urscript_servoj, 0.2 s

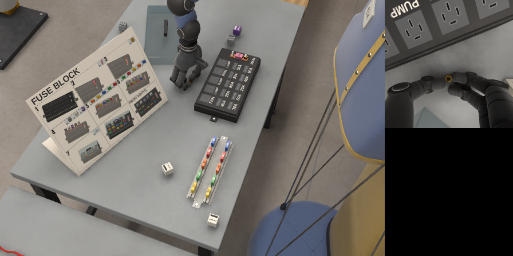R joints 68 56 -105 108 -61 -22 88, 586 -360 1, 1 0 -100, 64 77 0, 5, tips 0 -16 158, 15 14 159, -15 8 159. Torso joints 942. Base. Camera 462 737 1251, 6 -58 -81, -99 -10 0
servoj([1.1911, 0.9783, -1.8336, 1.8828, -1.0677, -0.3833, 1.5341])
rq_move(247)
set_thumb([0.000, -0.016, 0.158])
set_index([0.015, 0.014, 0.159])
set_middle([-0.015, 0.008, 0.159])
set_torso([0.942])
set_base([0.000, 0.000, 0.0000])

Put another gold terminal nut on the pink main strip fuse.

servoj([1.1878, 0.9767, -1.8352, 1.8792, -1.0654, -0.3835, 1.5343])
rq_move(250)
set_thumb([0.000, -0.013, 0.157])
set_index([0.015, 0.013, 0.159])
set_middle([-0.015, 0.010, 0.159])
set_base([0.000, 0.000, -0.0003])
